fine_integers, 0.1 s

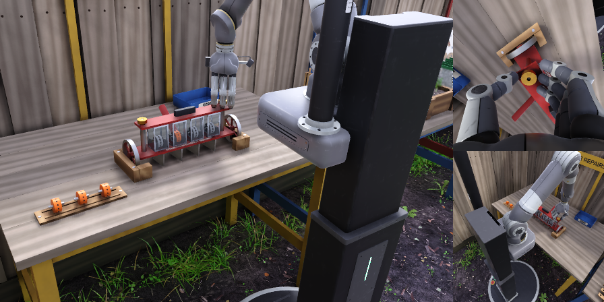R 553 23 181, 0 0 -100, -86 51 0, 40, tips 0 -33 176, 30 30 178, 0 30 178, -30 30 178. Base. Camera -633 756 719, 74 -48 -47, -52 -85 4
55301,2283,18113,-15561,27243,33,3990,0,-3292,17619,3034,2999,17807,0,3028,17807,-3034,2979,17764,0,0,0

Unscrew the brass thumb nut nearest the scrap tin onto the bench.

55290,2332,18102,-11656,29126,23,4027,0,-3315,17613,3034,2985,17806,0,3037,17791,-3034,2989,17783,-7,0,3
